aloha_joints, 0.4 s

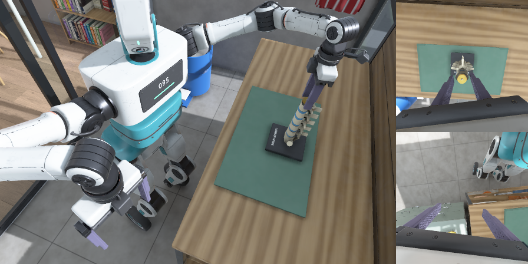R joints -9 118 34 108 -56 102 -148, 347 -371 280, 0 0 -100, 0 100 0, 128. L joints 114 38 -93 67 103 -109 -124, 539 293 264, 0 0 -100, 44 -90 0, 50. Torso joints 354. Base. Camera 600 -444 889, -35 50 -79, 80 60 2
[1.993, 0.667, -1.618, 1.162, 1.793, -1.897, -2.164, 0.39, -0.154, 2.055, 0.587, 1.879, -0.979, 1.773, -2.589, 1.00, 0.354, 0.000, 0.000, 0.000]

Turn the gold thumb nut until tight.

[2.208, 0.736, -1.740, 1.367, 1.905, -1.859, -2.052, 0.39, -0.153, 2.056, 0.588, 1.880, -0.977, 1.773, -2.587, 1.00, 0.353, 0.000, 0.000, 0.000]
